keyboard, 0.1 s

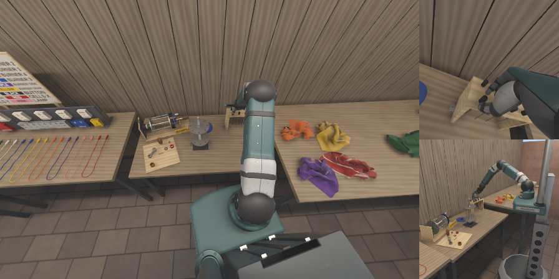R 176 732 770, -13 99 7, 26 -4 96, 13, tips 15 27 124, 15 67 126, 6 44 75. Camera 926, 0 82 58, 100 0 0

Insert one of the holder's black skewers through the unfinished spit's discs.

> d1 x1
